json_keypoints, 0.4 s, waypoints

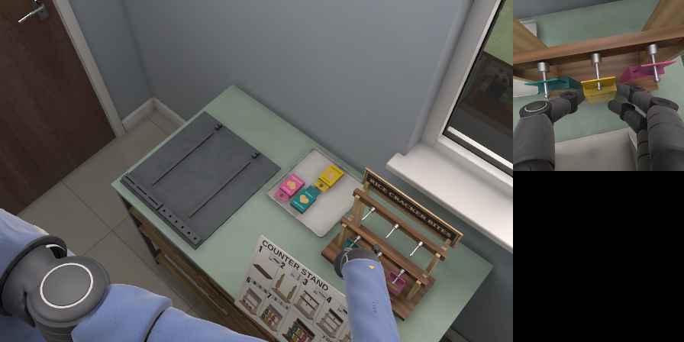R 641 -622 143, 42 -11 -90, -40 -91 -8, 44, tips 0 -34 177, 15 38 178, -15 28 177. Base. Camera 18 -694 1620, 43 31 -85, 52 -85 -4
{"arm": {"points": [590.7, -609.0, 250.8, 653.6, -592.7, 145.0, 628.1, -651.2, 140.1], "thumb": [0.0, -33.8, 176.6], "index": [15.2, 37.8, 178.5], "middle": [-15.2, 27.6, 176.9]}, "base": [0.0, 0.0, 0.000]}

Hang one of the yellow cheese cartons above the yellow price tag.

{"arm": {"points": [590.5, -609.2, 251.0, 654.3, -591.0, 145.4, 627.0, -653.4, 140.2], "thumb": [0.0, -36.4, 176.9], "index": [15.2, 41.0, 178.6], "middle": [-15.2, 30.0, 176.9]}}
